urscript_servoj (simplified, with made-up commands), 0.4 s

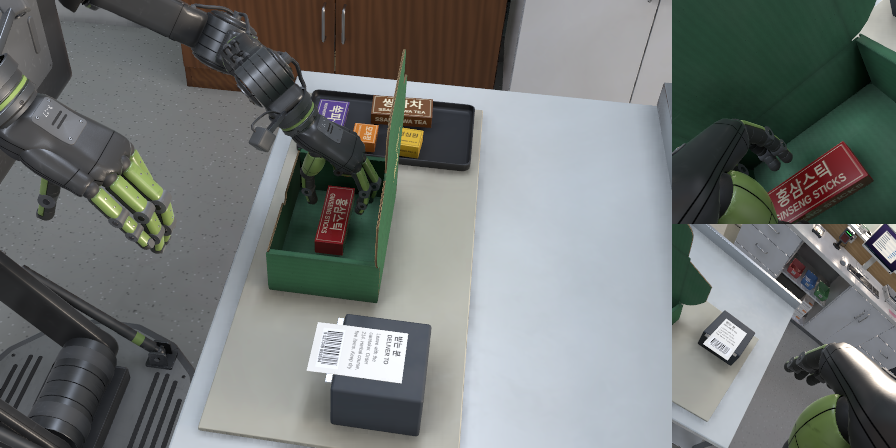R joints 139 79 -91 114 96 -98 35, 370 -364 363, 0 0 -100, 100 0 0, 96, tips 15 -12 123, 21 106 124, 4 106 125, -13 107 122, -28 104 102. L joints 55 16 -56 99 23 -95 56, 531 30 57, 0 1 -100, -100 1 0, 57, tips 15 -11 125, 24 -83 126, 7 -83 125, -10 -41 66, -21 -39 59. Torso joints 398. Base. Camera 676 -918 925, -11 71 -69, 99 16 1
right: servoj([2.4178, 1.3853, -1.5922, 1.9882, 1.6777, -1.7169, 0.6108])
right: rq_move(0)
right: set_thumb([0.015, -0.012, 0.123])
right: set_index([0.021, 0.106, 0.124])
right: set_middle([0.004, 0.106, 0.125])
right: set_ring([-0.013, 0.107, 0.122])
right: set_little([-0.028, 0.104, 0.102])
left: servoj([0.9529, 0.2720, -0.9858, 1.7255, 0.4097, -1.6647, 0.9826])
left: rq_move(103)
left: set_thumb([0.015, -0.011, 0.125])
left: set_index([0.024, -0.083, 0.126])
left: set_middle([0.007, -0.083, 0.125])
left: set_ring([-0.010, -0.041, 0.066])
left: set_little([-0.021, -0.039, 0.059])
set_torso([0.398])
set_base([0.000, 0.000, 0.0000])

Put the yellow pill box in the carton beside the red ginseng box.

right: servoj([2.4173, 1.3856, -1.5926, 1.9918, 1.6773, -1.7160, 0.6135])
left: servoj([1.0370, 0.3424, -0.8714, 1.8361, 0.5375, -1.8012, 0.9184])
left: set_middle([0.006, -0.083, 0.125])
left: set_ring([-0.010, -0.041, 0.065])
set_base([0.000, 0.000, 0.0002])
